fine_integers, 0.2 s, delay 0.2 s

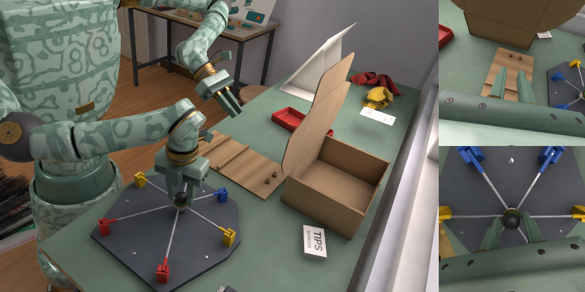R 542 -31 66, 1 0 -100, 97 22 1, 38. L 500 249 161, 82 0 -57, 1 -100 1, 20. Base. Camera 863 -413 596, -42 68 -60, 81 58 9
54191,-3147,6585,19519,24481,40,3821,49965,24948,16112,27784,164,14628,1975,0,0,0

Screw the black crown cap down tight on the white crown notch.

54139,-3109,6622,17979,25634,57,3821,49957,24941,16124,27784,164,14631,1975,-7,23,3
